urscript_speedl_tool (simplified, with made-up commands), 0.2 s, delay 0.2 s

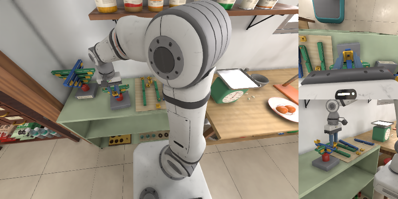R -201 428 395, -1 100 1, -97 -1 -24, 29. Base. Camera 610, 0 78 62, 100 0 0

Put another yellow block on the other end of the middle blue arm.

speedl(in_tool([0.000, 0.001, 0.019, 0.00, 0.00, 0.00]), a=5)
rq_move(255)
set_base([0.000, 0.000, 0.00])
